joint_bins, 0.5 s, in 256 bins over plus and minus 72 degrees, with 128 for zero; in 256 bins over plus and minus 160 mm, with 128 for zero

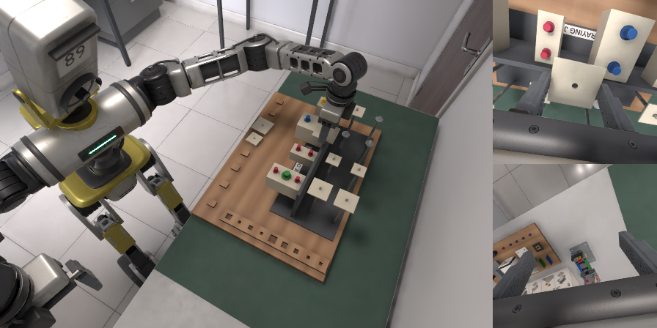R joints 150 36 -125 81 -47 104 -145, 420 -240 370, 0 0 -100, 0 100 0, 110. L joints 104 63 -82 70 90 -111 21, 469 460 216, 0 -1 -100, -23 97 -1, 61. Torso joints 383. Base. Camera 671 -102 877, -37 41 -83, 74 67 0

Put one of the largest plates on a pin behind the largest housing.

128 128 128 128 128 128 128 255 126 115 127 86 118 135 99 127 128 128 128 128
